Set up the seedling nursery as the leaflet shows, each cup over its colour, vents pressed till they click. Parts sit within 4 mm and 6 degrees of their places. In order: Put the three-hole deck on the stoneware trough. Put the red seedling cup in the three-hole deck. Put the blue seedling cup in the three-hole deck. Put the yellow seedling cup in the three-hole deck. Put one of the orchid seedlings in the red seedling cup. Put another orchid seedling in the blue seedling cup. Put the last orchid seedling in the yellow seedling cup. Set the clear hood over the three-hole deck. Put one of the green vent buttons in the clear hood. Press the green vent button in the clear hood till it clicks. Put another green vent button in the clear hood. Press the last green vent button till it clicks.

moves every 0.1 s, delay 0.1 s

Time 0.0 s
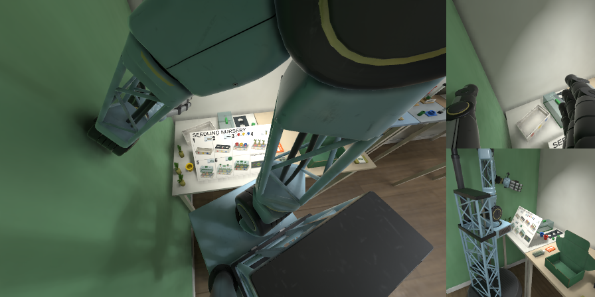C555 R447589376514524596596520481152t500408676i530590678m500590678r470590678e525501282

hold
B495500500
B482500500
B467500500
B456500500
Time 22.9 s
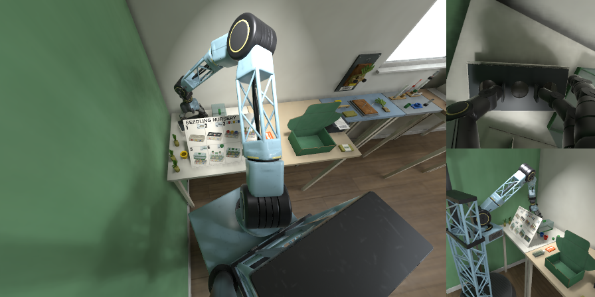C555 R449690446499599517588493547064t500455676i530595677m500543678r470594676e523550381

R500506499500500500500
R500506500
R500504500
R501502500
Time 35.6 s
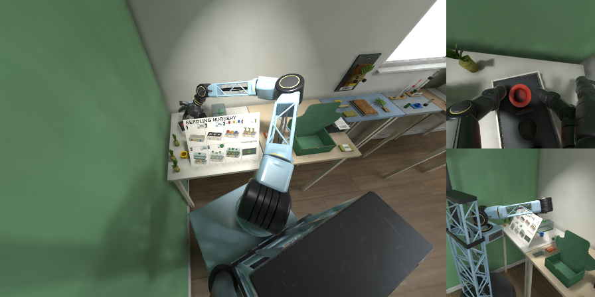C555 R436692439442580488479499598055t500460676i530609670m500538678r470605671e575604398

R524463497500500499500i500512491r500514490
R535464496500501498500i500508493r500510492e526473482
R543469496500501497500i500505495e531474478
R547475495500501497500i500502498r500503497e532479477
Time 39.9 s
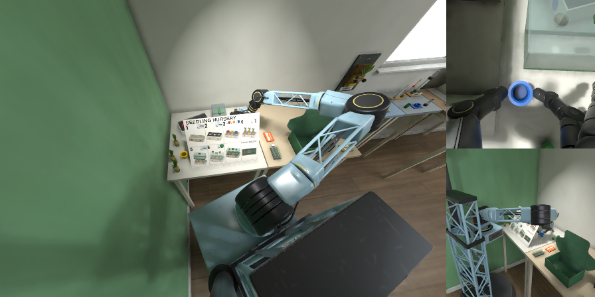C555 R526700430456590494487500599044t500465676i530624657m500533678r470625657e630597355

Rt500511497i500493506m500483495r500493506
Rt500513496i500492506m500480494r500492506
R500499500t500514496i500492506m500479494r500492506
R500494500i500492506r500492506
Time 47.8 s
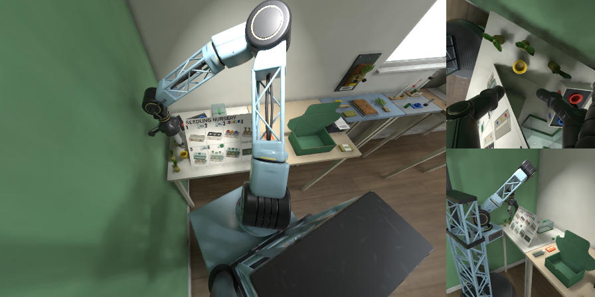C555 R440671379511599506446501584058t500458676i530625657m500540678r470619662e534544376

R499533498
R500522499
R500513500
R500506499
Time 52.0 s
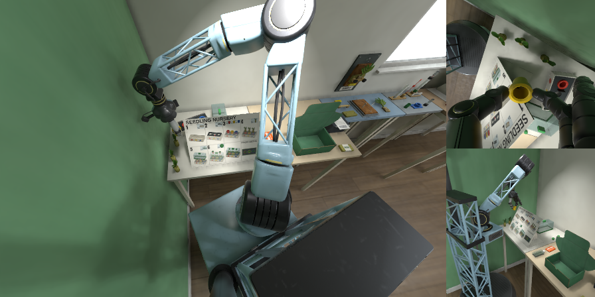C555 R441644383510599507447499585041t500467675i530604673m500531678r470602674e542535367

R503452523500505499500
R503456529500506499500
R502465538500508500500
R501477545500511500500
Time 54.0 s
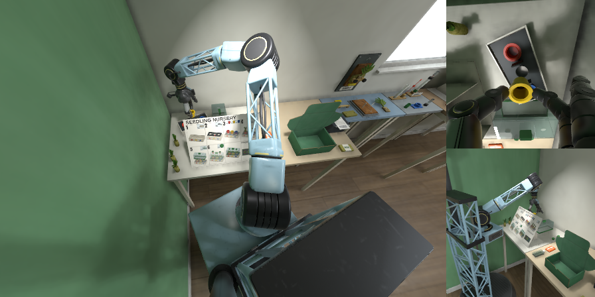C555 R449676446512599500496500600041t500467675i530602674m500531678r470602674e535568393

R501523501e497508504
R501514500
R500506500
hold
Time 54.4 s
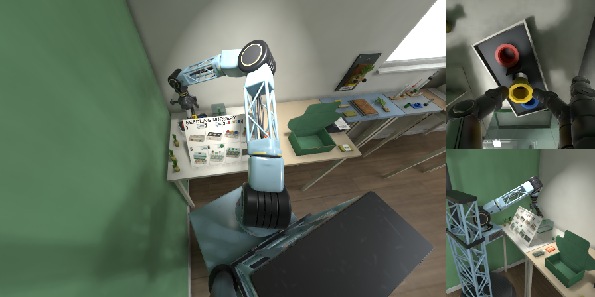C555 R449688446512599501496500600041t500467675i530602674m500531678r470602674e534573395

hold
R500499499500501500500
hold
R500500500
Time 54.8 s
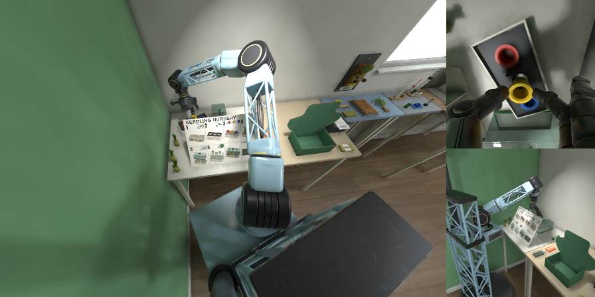C555 R449688446512599501496500600041t500467675i530602674m500531678r470602674e534573395

hold
R500501500
R499502499501500500500
R499503499
R500505499
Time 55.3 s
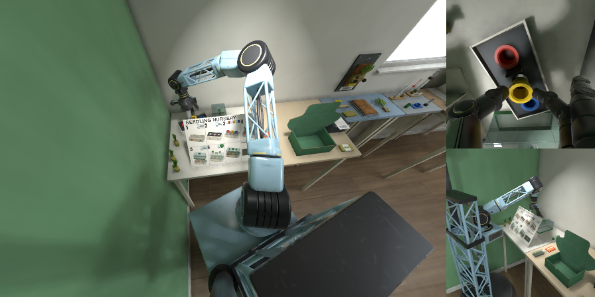C555 R449689446512599502496499600041t500467675i530602674m500531678r470602674e533573395

R500508500
R500510500
R500510500
R501509500
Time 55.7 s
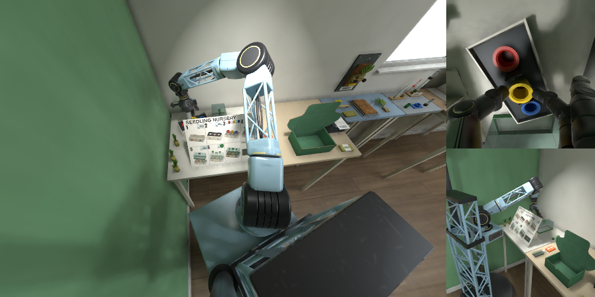C555 R449692446512599501496499600041t500467675i530602674m500531678r470602674e533575396

R500506500
R500504500
hold
hold
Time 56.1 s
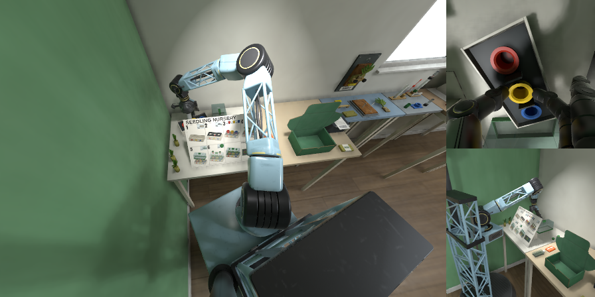C555 R449695446512599502496499600041t500467675i530602674m500531678r470602674e533576397

hold
R500500499t500506499i500503498m500489498r500503498
R500501499t500499500i500501500m500499500r500501500
R500501500m500501500
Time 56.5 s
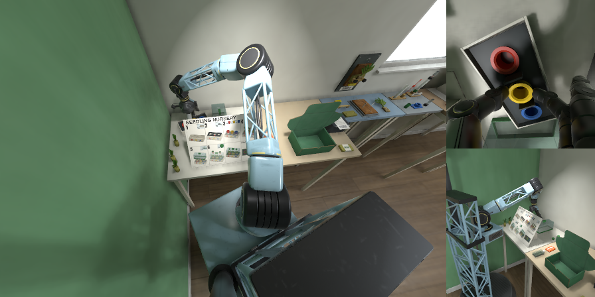C555 R449695446512599502496499600042t500466675i530601675m500531678r470601674e533576396

R500501500i500501499
Rt500499500m500500499
R500498500m500501500
R500493500t500495500i500506497m500505500r500505497
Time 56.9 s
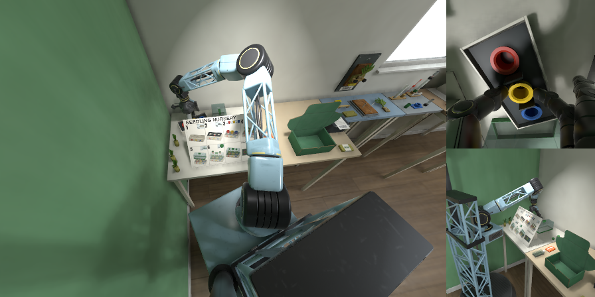C555 R449695446512599502496499600045t500465675i530602674m500533678r470603674e533576397

R499486499500500501500t500492500i500514491m500508500r500513491
R497475497500501502500t500494500i500514490m500506500r500511493
R494466495500503503500i500510493m500503500r500513490
R487459490500506505500i500505496
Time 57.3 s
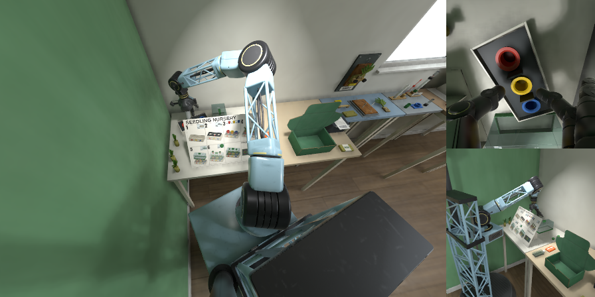C555 R448687445510599502498499600058t500459675i530614666m500540678r470613667e534573395

R481458484500509508500i500506496r500507494
R476462477500511510500i500505496r500505495
R475469473500512511500i500506495r500504496
R475478469501513512500i500506494
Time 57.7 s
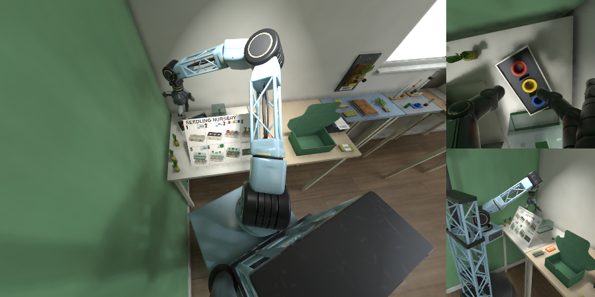C555 R439671438498600502512498599059t500458675i530619662m500540678r470622659e537563390

R476483465502514513500e511474483
R479487461502514513500i500504497e509471480
R480492457503513513500e506469477
R483497453503512512500i500504496e501467473
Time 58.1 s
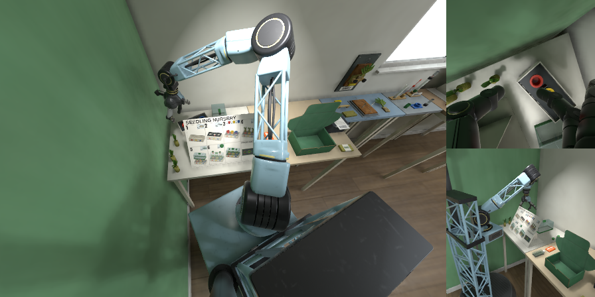C555 R428664422481598508532499595059t500458675i530622659m500540678r470624657e541552382

R487500449503511510500
R491504447502508508500
R495507446502505506500
R500510448
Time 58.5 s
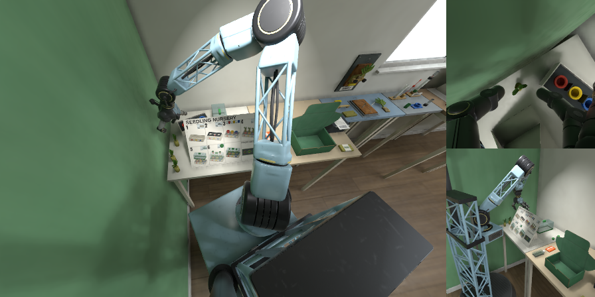C555 R423664401470594516545500589059t500458675i530625657m500540678r470624657e539537370

R501512448
R504516451
R505519456
R505522468e474490485
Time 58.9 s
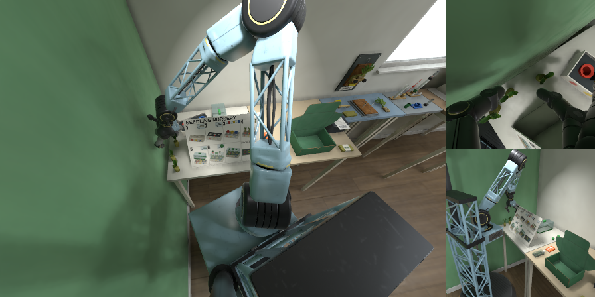C555 R424670379469594517546500589059t500458675i530625656m500540678r470624657e530527358

R503523482e475497493
R501519492e483503501
R501513498e490505504
R501507500e495503503
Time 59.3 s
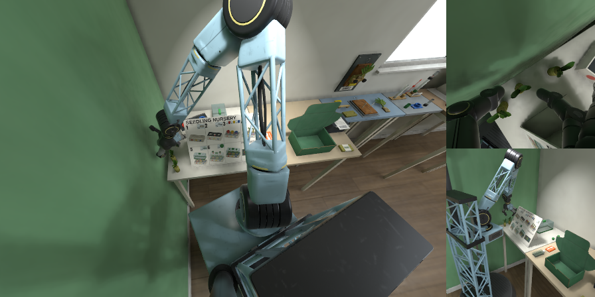C555 R425679372469594516546500589059t500458675i530625656m500540678r470624657e520524354

Re498501501
hold
hold
R500502500500504500500t500503500m500497500
R501507499500508499500t500504500m500495500
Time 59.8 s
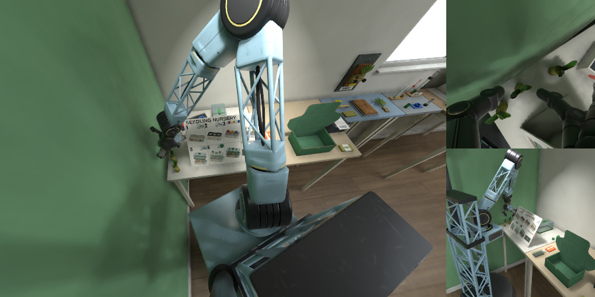C555 R425680372469594516546500589059t500458675i530625656m500540678r470624657e519525355

R500513499499511498500t500504500
R500518500499511498500t500501500m500499500
R500522500500509499500t500504500i500497502m500494499r500498502
R500523499500507500500t500501500i500500501m500499500r500501500
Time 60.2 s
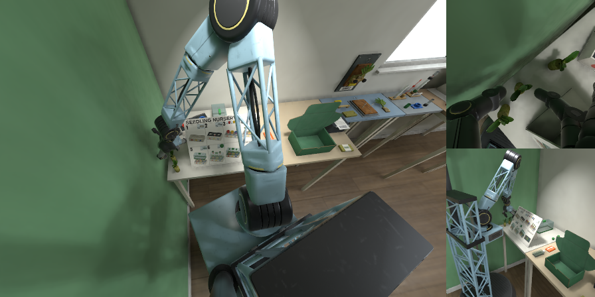C555 R425685372473595519558500581051t500461675i530625656m500536678r470624657e512527355

R500523499500506500500t500502500m500498500
R500521500500506500500t500507499i500497503m500491498r500496503
R499515499t500501500i500501500m500499500r500499500
R500510500501502500500m500503501r500504496
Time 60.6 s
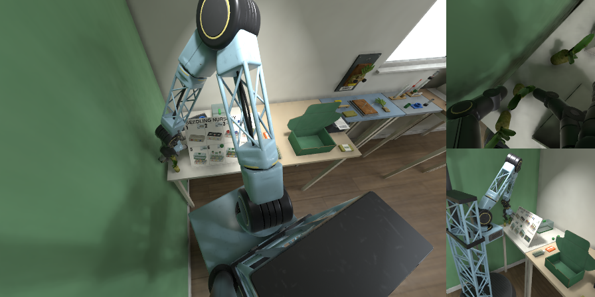C555 R425695371475595521566501575044t500464675i530624658m500531677r470622659e505532360

R500505500r500508493
Rr500505496
Rm500501500r500504496
Rr500501499
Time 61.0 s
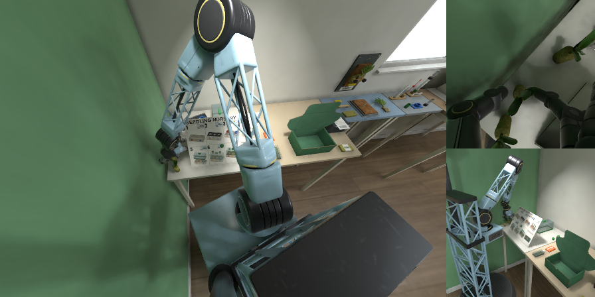C555 R425698371476594522567500574046t500464675i530625657m500534678r470624658e503535362

Rt500501500m500498500
Rt500504500m500495500
Rt500508500m500491500
Rt500510500m500490500
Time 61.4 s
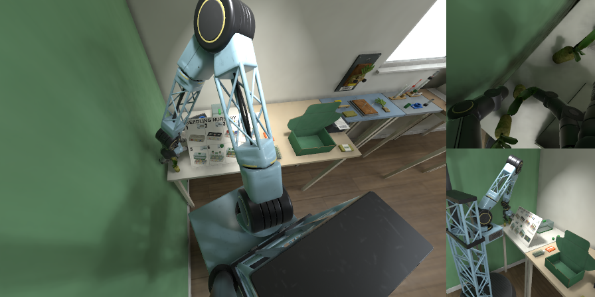C555 R425698371476594522567500574041t500466675i530625657m500531678r470625657e503535362

Rt500511500m500489500
Rt500501500i500499500m500497499r500499501
Rt500505499i500496504m500491497r500496503
Rt500509497i500493506m500484494r500493506
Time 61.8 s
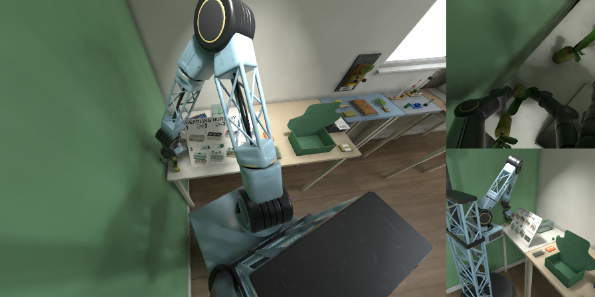C555 R425698371476594522567500574026t500474676i530624658m500523678r470625657e503535362

Rt500513496i500492506m500481493r500493506
R501495500i500490508r500492506
R501487500t500513495i500494504m500482493r500492506
R500475500500497500500i500497502r500492506e513482482
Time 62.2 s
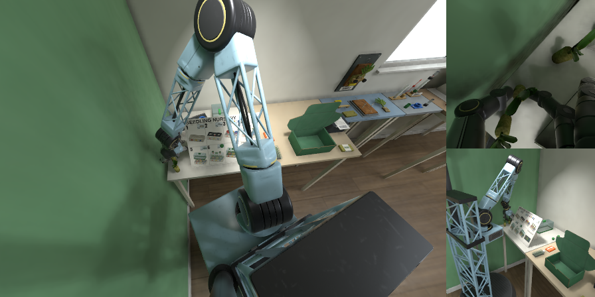C555 R425697371476594522567500574022t500475675i530611668m500520677r470615665e504534361

R500465500500494500500t500513496r500492505e520477478
R501457500500493500500t500512496i500502499m500481493r500492505e528475477
R501454500499494499500
R500455500499495499500r500493504
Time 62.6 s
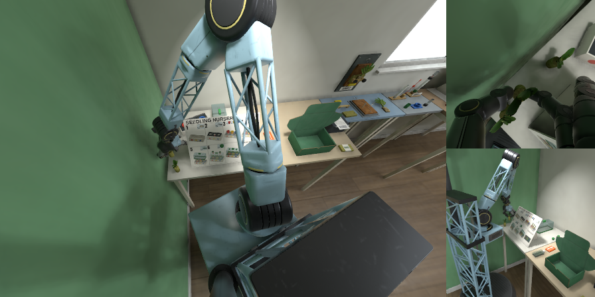C555 R425681371474594521561499579022t500476675i530607671m500521677r470605671e512525352

R499456501499495500500e532485483
R499454501
R500451502500500500500
R502449505499505500500
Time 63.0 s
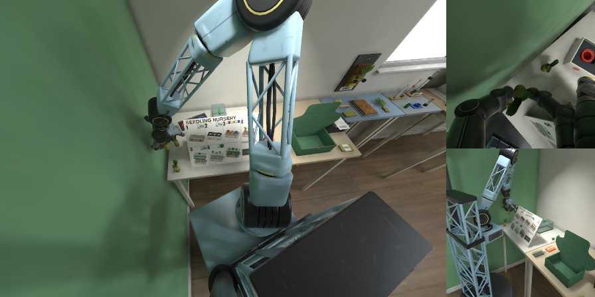C555 R425661372473594519557500582022t500476675i530608670m500521677r470600675e525517344

R504448508499510500500i500499500r500498501
R507449512499515500500
R511452518500518500500i500498501
R514458524500519500500i500495503e505488468
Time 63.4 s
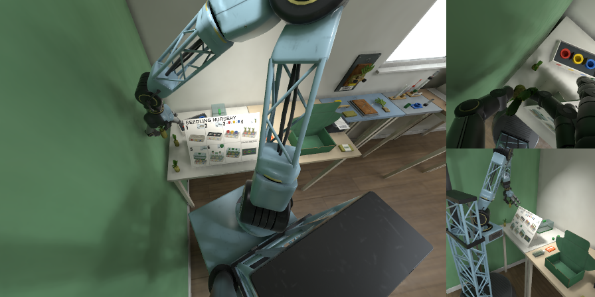C555 R428639376477594523570500571022t500476675i530607671m500521677r470598675e535511332

R515469529500520499500e500492478
R514479532500520499500e496497490
R512490534500519500500e494501502
R510498534500519500500e492504511
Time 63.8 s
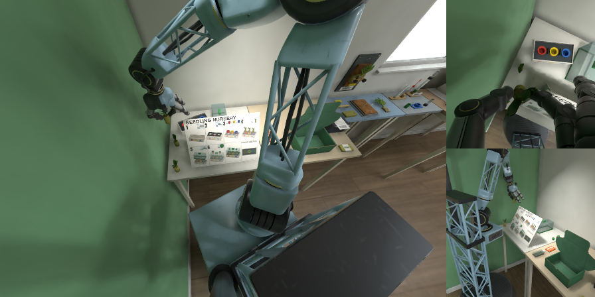C555 R434626388485595528588500548022t500476675i530602673m500521677r470598675e536507322

R506504534500519500500e489507519
R503509534500519500500e487509524
R501514534501518500500i500498501r500499500
R499518535501518499500
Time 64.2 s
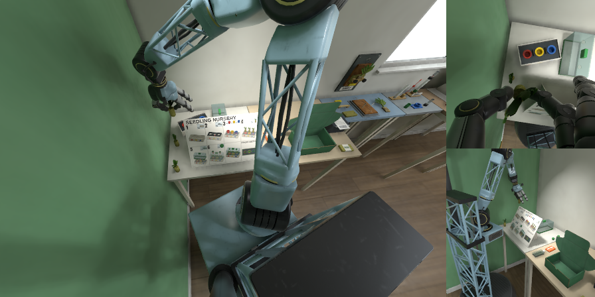C555 R437629403493595530598501522022t500476675i530602673m500521677r470598675e532510330

R498522534501519499500
R497525535501519500500i500499500r500498501
R497529535501518500500
R497533535501518500500i500498501m500482494
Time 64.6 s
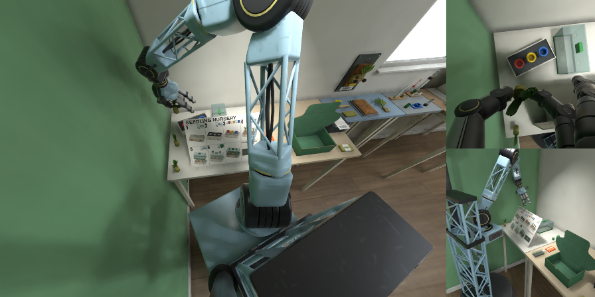C555 R436639418502595531600500494022t500476675i530600674m500521677r470596676e525517344

R497538534501518500500t500513496i500497501r500499500
R498541532501517500500
R499544530501514500500
R499547524501511501500t500512496i500498501m500481493
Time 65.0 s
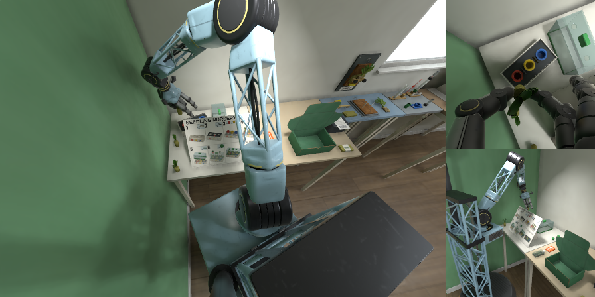C555 R435656432510595529595499469022t500476675i530597675m500521678r470594676e515529359

R499549514501507501500
R500546507
R500540502
R500531500
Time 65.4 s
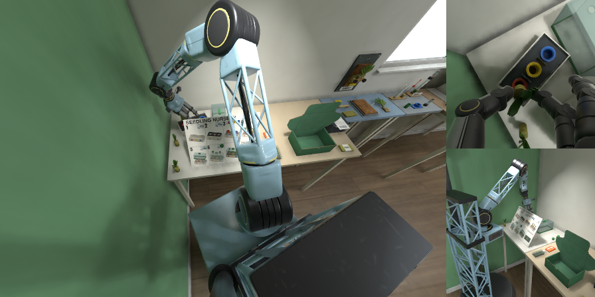C555 R435676438512595528592500460022t500476675i530595676m500521678r470595676e508541370

R500520499
R500511499
hold
hold
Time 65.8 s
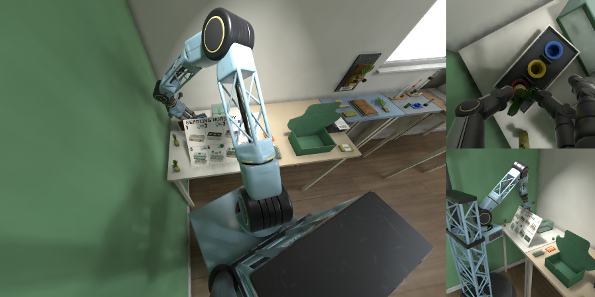C555 R435684438512595529592500461022t500476675i530595676m500521678r470595676e505545373

hold
R500500500
R500501501
R501501502500500499500
R501502502
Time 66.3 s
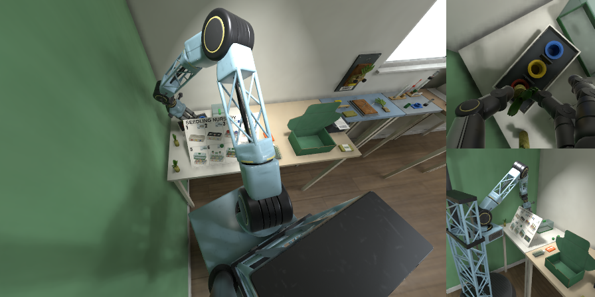C555 R435684438512595529592500461022t500476675i530595676m500521678r470595676e505546374

R500504501
R500507501
R500510500
R500512500
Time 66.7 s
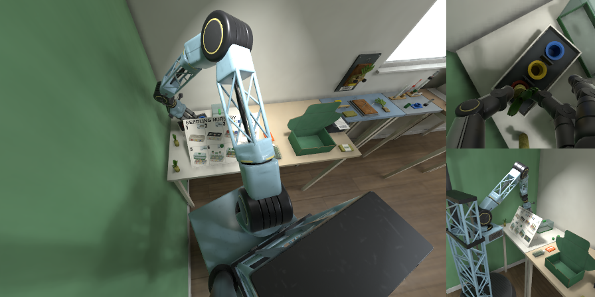C555 R435686439513595529592499461022t500476675i530595676m500521678r470595676e504547375

R499513499
R499512499
R500508500
R501504500
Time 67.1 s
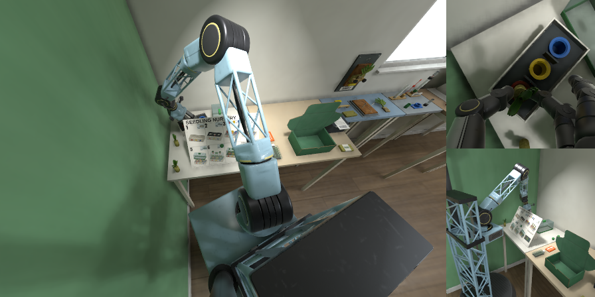C555 R435691438513595529592499461022t500476675i530595676m500521678r470595676e503550376

hold
R500500500
hold
hold
R500500500t500507498m500488496
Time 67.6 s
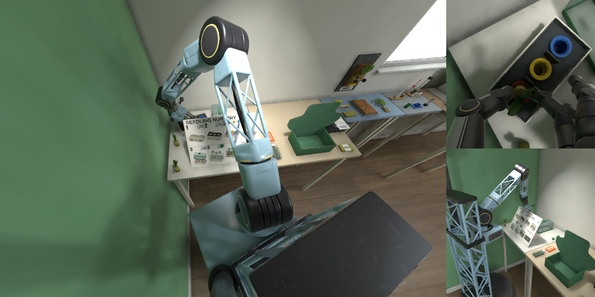C555 R435692438513595529592499461022t500476675i530595676m500521678r470595676e502550377

R500501500t500501500m500498500
Rt500499500m500501500
R500501500
Rt500499499m500500499
R500498500500501500500t500499500m500500499
